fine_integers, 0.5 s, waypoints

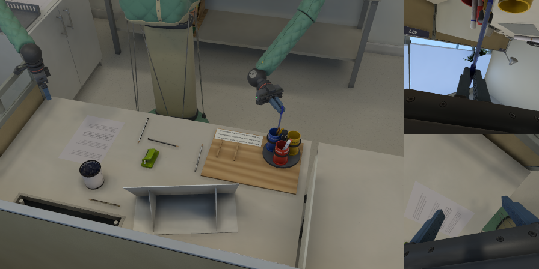R 563 -423 221, 0 0 -100, -78 -63 0, 110. L 573 662 252, 82 56 -11, -57 82 0, 8. Base. Camera 1947 601 1519, -67 -14 -72, -17 98 -3
56319,-42329,22061,-28311,13589,-8,11000,57318,66250,25189,-5073,16233,4519,821,0,0,0

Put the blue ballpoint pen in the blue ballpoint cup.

56285,-42386,22053,-28334,13479,-31,11000,57318,66250,18189,-5074,16232,4516,811,0,-5,-2
